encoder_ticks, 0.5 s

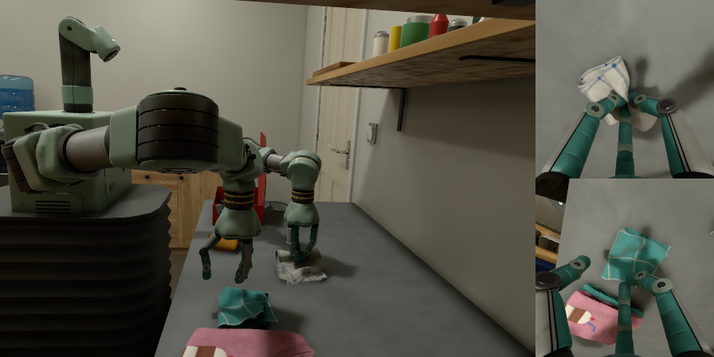R joints 109 43 -114 126 -111 87 -122, 400 -189 91, 0 0 -100, 100 -7 0, 38, tips 0 -61 146, 9 5 146, -9 5 147. L joints 83 9 -85 70 -134 111 122, 571 18 49, 0 0 -100, -13 99 0, 1, tips 0 15 147, 5 -2 148, -5 -2 148. Torso joints 302. Base. Camera 386 -898 443, 10 98 -20, 100 -9 4
3283,2536,755,3477,790,3040,659,38,0,-61,146,9,5,146,-9,5,147,2993,2154,1083,2847,519,3315,3435,1,0,15,147,5,-2,148,-5,-2,148,302,0,0,2048

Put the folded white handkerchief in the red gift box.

3282,2536,755,3477,790,3040,659,38,0,-61,147,8,5,147,-9,5,147,3049,2174,1088,2899,544,3366,3432,18,0,-4,137,-20,11,129,21,11,129,302,0,0,2048
